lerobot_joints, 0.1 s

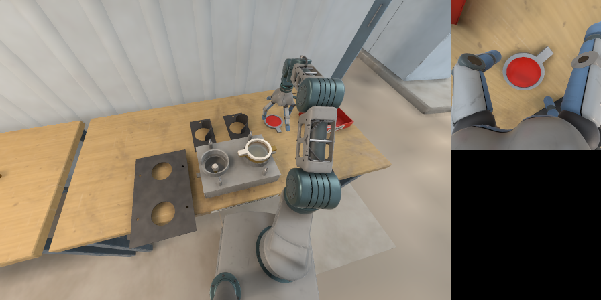R joints 18 -21 45 66 0 69 -108, 708 -22 66, 0 0 -100, -37 93 0, 128, tips 0 -73 158, 124 0 138, 0 74 158, -124 0 138. Torso joints 575. Base. Head 7 55. Camera 11 173 686, 56 7 -82, 13 -99 0
{"j1.pos": 17.9, "j2.pos": -21.4, "j3.pos": 44.9, "j4.pos": 66.2, "j5.pos": 0.1, "j6.pos": 68.7, "j7.pos": -108.3, "grip.pos": 80, "thumb_x.pos": 0.0, "thumb_y.pos": -73.3, "thumb_z.pos": 157.6, "index_x.pos": 123.9, "index_y.pos": 0.0, "index_z.pos": 138.2, "middle_x.pos": 0.0, "middle_y.pos": 73.6, "middle_z.pos": 157.8, "ring_x.pos": -123.9, "ring_y.pos": 0.0, "ring_z.pos": 138.3, "t1.pos": 575.0, "forward.pos": 0.0, "left.pos": 0.0, "turn_left.pos": 0.0, "pan.pos": 7.5, "tilt.pos": 55.3}

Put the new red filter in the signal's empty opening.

{"j1.pos": 17.9, "j2.pos": -21.4, "j3.pos": 47.2, "j4.pos": 66.9, "j5.pos": 0.1, "j6.pos": 65.8, "j7.pos": -107.7, "grip.pos": 80, "thumb_x.pos": 0.0, "thumb_y.pos": -73.5, "thumb_z.pos": 157.6, "index_x.pos": 123.9, "index_y.pos": 0.0, "index_z.pos": 138.2, "middle_x.pos": 0.0, "middle_y.pos": 74.0, "middle_z.pos": 157.8, "ring_x.pos": -123.3, "ring_y.pos": 0.0, "ring_z.pos": 139.1, "t1.pos": 575.0, "forward.pos": 0.0, "left.pos": 0.0, "turn_left.pos": 0.0, "pan.pos": 7.4, "tilt.pos": 55.3}
